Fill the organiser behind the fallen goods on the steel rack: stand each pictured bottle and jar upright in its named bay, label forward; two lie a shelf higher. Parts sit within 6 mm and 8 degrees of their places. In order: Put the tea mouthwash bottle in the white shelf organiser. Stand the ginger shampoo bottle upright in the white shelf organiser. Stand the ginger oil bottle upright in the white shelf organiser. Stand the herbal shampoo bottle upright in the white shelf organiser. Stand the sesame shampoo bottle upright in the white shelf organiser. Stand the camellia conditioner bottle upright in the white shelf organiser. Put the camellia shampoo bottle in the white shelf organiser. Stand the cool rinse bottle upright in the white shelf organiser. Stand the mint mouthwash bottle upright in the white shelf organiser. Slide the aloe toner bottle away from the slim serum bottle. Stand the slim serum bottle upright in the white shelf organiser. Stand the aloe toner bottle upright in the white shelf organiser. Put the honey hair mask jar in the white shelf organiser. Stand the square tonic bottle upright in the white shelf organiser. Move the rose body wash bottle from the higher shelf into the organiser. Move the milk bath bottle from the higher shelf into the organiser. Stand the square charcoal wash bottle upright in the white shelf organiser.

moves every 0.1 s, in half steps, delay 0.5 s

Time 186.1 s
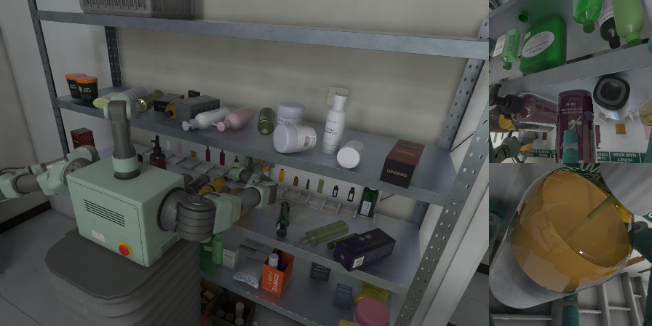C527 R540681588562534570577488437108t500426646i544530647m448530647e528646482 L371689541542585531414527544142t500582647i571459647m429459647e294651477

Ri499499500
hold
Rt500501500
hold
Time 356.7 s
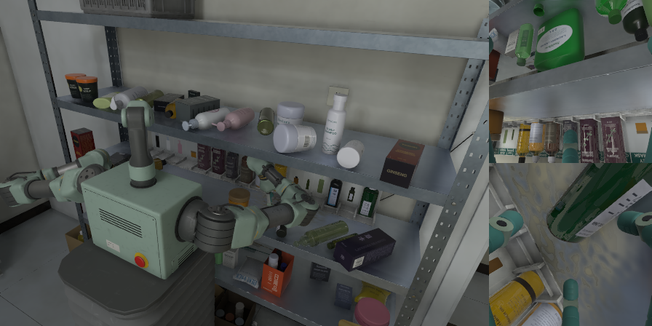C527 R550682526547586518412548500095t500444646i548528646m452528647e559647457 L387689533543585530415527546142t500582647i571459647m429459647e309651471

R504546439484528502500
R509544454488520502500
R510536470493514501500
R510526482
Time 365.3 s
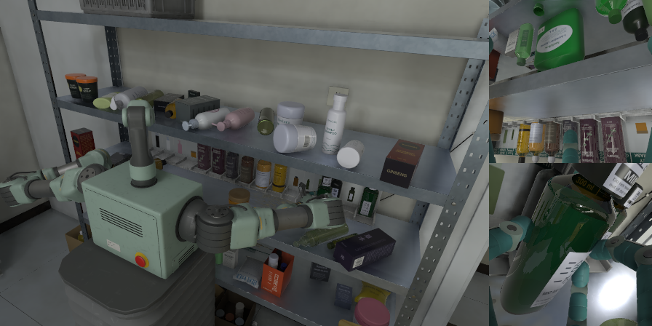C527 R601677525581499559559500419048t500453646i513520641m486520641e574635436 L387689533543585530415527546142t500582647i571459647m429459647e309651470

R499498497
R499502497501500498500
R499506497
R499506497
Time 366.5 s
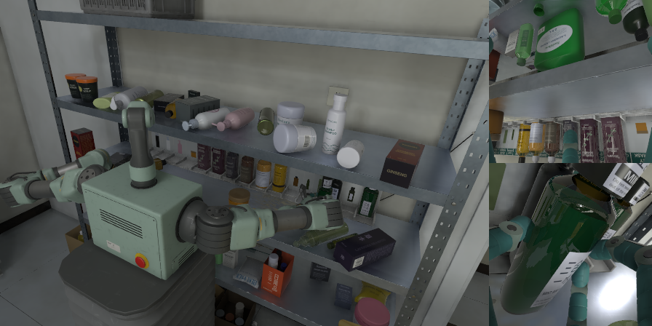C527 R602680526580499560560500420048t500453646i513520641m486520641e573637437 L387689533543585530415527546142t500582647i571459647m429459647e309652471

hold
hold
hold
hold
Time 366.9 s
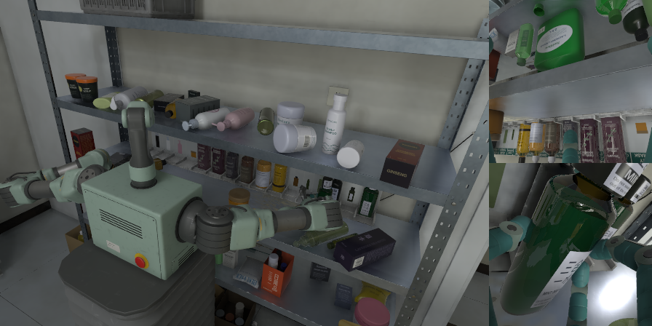C527 R602680526580499560560500420048t500453646i513520641m486520641e573638438 L387689533543585530415527546142t500582647i571459647m429459647e309652471

Rt500521496i491490495m509491495
Rt500502500i499499500m501499500
Rt500499500i501500500m499500500
Rt500497500i503500500m497500500
Rt500498500i503500500m497500500
Rt500495500i512503502m488503502
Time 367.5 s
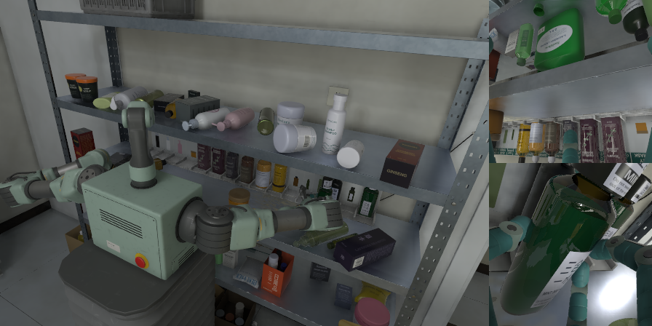C527 R602680526580499560560500420048t500453646i513520641m486520641e573638437 L387689533543585530415527546142t500582647i571459647m429459647e309652471

Rt500485500i530513504m470510504
Rt500480499i540511503m462511503
Rt500489500i528506502m474506502
Rt500499500i513500500
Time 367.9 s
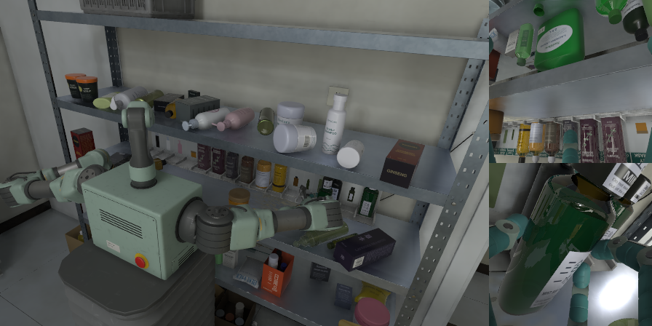C527 R602680526580499560560500420054t500449646i514522641m485522642e573638437 L387689533543585530415527546142t500582647i571459647m429459647e309652471

Rt500506500m497499500
Rt500507500
hold
hold
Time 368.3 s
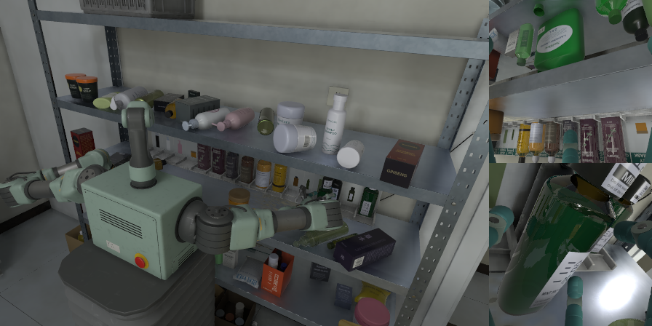C527 R602680526580499560560500420103t500432646i546532646m454531646e573638437 L387689533543585530415527546142t500582647i571459647m429459647e309652471

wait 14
R492498492
R485496485
R468492467502502501500
R454484450504502502500
R445468429506504502500
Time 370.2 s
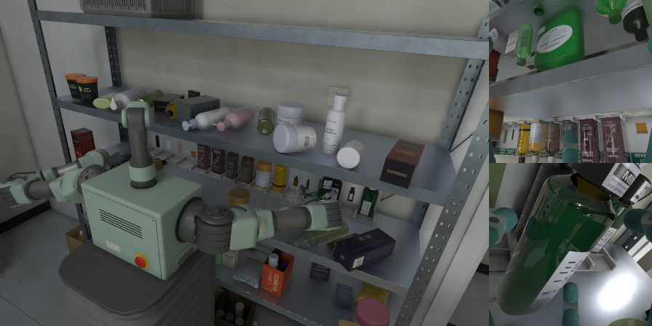C527 R602680526580499560560500420106t500439646i552531646m448531646e573638437 L387689533543585530415527546142t500582647i571459647m429459647e309652471

R446454417509506504500
R455442405511508505500
R466440399514510508500e518508432
R476446390516512509500e518506425
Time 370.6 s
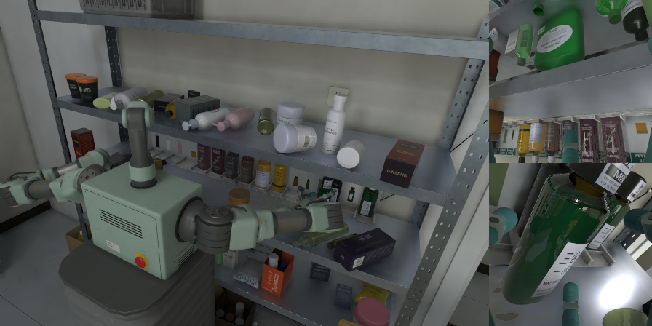C527 R598680523581499559559501419106t500439646i552531646m448531646e574638436 L387689533543585530415527546142t500582647i571459647m429459647e309652471

R484456387518514510500
R493478382517514511500
R499498383519514512500
R504520382518516514500
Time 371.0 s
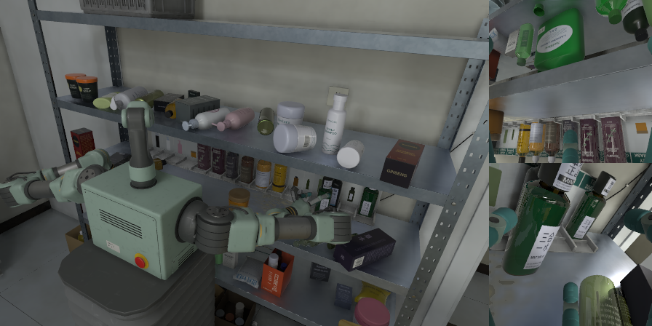C527 R589672508583499556556507418106t500439646i552531646m447531646e577640426 L387689533543585530415527546142t500582647i571459647m429459647e309652471

R507538386517516516500
R508554393515518515500
R510564398515518515500
R509572402515518517500
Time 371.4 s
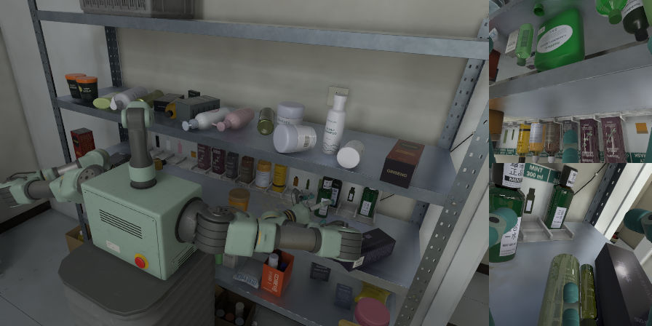C527 R586666488587499550549519415106t500439646i552531646m447531646e580643411 L387689533543585530415527546142t500582647i571459647m429459647e309652471

R509574402515516517500
R508576404512516518500
R508576404513518516500
R506576403513518516500e489508459
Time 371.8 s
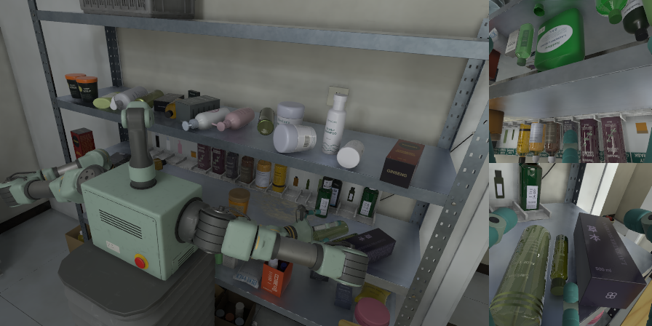C527 R587673467591503541538532413106t500439646i552531646m447531646e579648396 L387689533543585530415527546142t500582647i571459647m429459647e309652471

R503574404513518516500
R502570408511518515500
R499562415509518515500
R499546435506514511500
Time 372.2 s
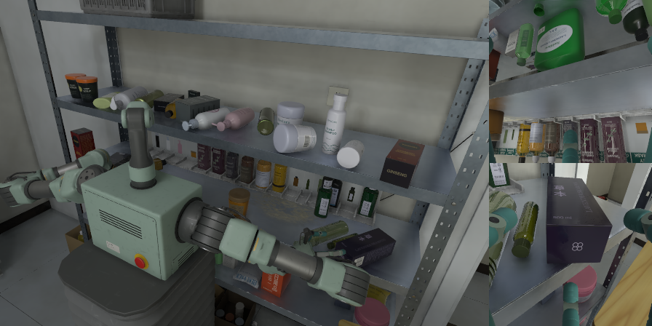C527 R589687450594510532525543413106t500439646i552531646m447531646e577653384 L387689533543585530415527546142t500582647i571459647m429459647e309651471

R499530456506508507500
R500514478503504503500
R500504489
hold
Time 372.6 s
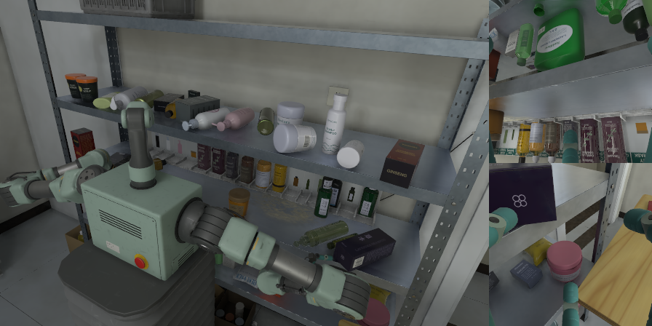C527 R590701433596517523511551415106t500439646i552531646m447531646e575654377 L387689533543585530415527546142t500582647i571459647m429459647e309651471

hold
hold
hold
R498498499
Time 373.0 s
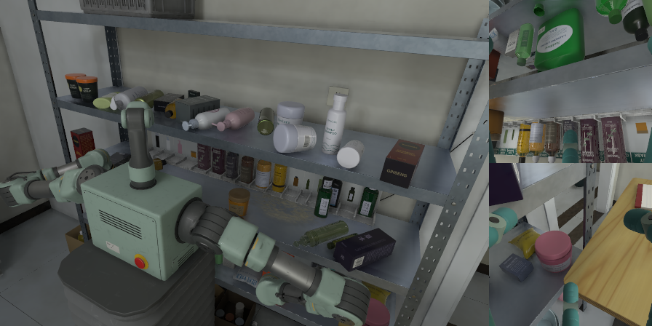C527 R590706425596521518505554416106t500439646i552531646m447531646e574655373 L387689533543585530415527546142t500582647i571459647m429459647e309651471

hold
R498500499
R498500499
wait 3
B500496500
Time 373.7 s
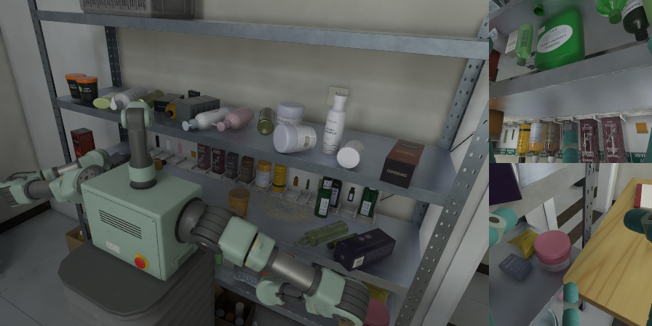C527 R590706425596521518504554416106t500439646i552531646m447531646e574655373 L387689533543585530415527546142t500582647i571459647m429459647e309651471

B501484501
B502469502
B503457503
B504452503
B504453503
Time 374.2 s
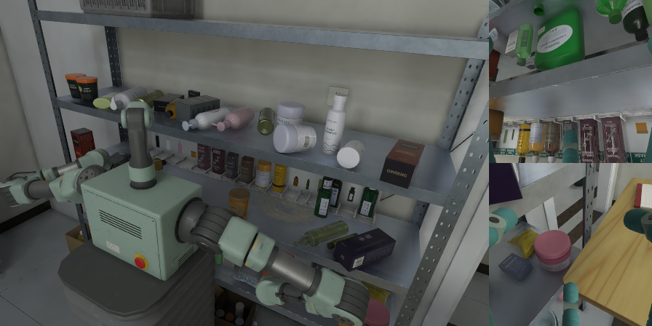C527 R589707425596521518504554416106t500439646i552531646m447531646e573655373 L387689533543585530415527546142t500582647i571459647m429459647e309651471

B503462503
B502477502
hold
hold
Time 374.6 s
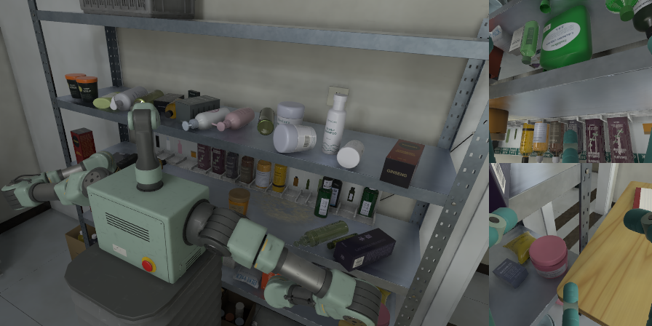C527 R599706422596520519505553416106t500439646i552531646m447531646e584655369 L396689529543585530415527545142t500582647i571459647m429459647e319651466

hold
hold
hold
hold
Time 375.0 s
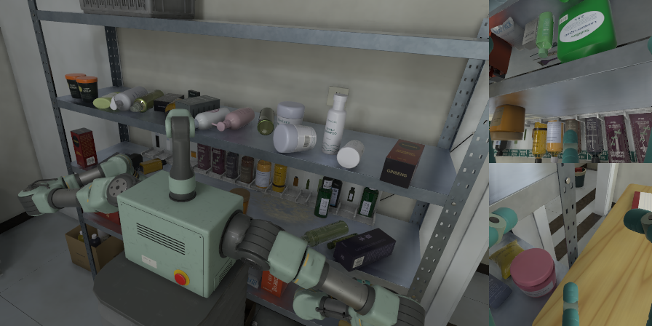C527 R618708416596521520505554416106t500439646i552531646m447531646e600655364 L414688520542585531414525545142t500582647i571459647m429459647e334652458

hold
hold
hold
hold
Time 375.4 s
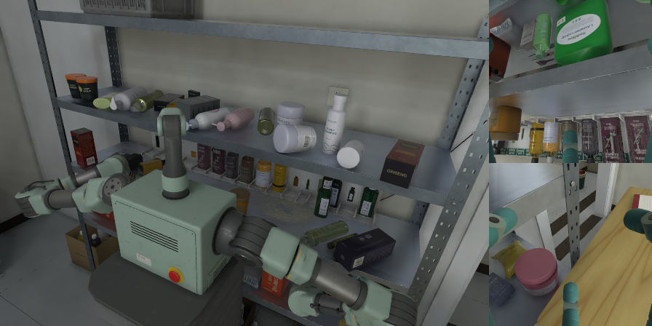C527 R613706417596520520506554416106t500439646i552531646m447531646e599655365 L409689522543585531415527544142t500582647i571459647m429459647e333651459

hold
hold
R507492503500502500500t500505500i493495500m506496500
R514482512501504498500t500511500i489493500m511493500
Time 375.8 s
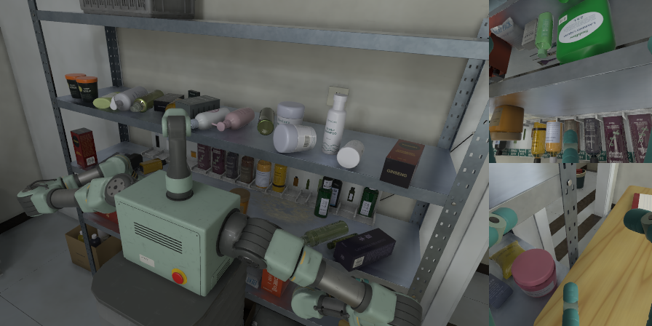C527 R616707417596521520505554416106t500439646i552531646m447531646e600655364 L412689521542585531414526545142t500582647i571459647m429459647e334651459

R529462529500506496500i489493500m511493500
R540442545499510493500t500508500i490494500m511494500
R548424557499512493500t500505500i496497500m505497500
R548412561500510496500t500505500i496497500m504498500
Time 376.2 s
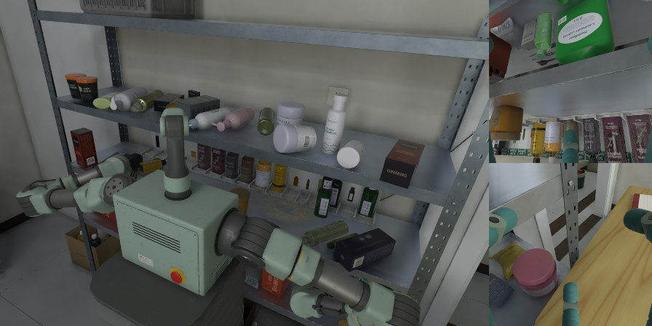C527 R615706417596521520506554416106t500439646i552531646m447531646e600655364 L411689522543585531414527544142t500582647i571459647m429459647e334651459

R543404563500508496500t500504500
R539400562t500505500
R532398563502502501500i495497500m505497500
R529398564505498504500t500511498i486492497m515491497
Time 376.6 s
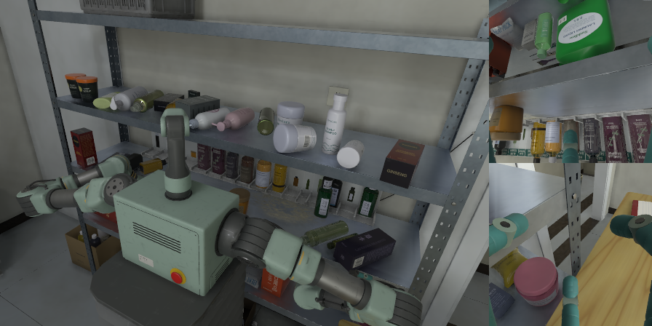C527 R619701421597519516504553415081t500449646i541524646m459524646e601653366 L411689522542585531414527544142t500582647i571459647m429459647e334651459

R523404570508494508500t500504500i496498500m504498500
R517410579511488511500t500498501i504503501m496502501
R506422589515480517500t500495501i508505502e511462537
R496434598519474521500e510466534
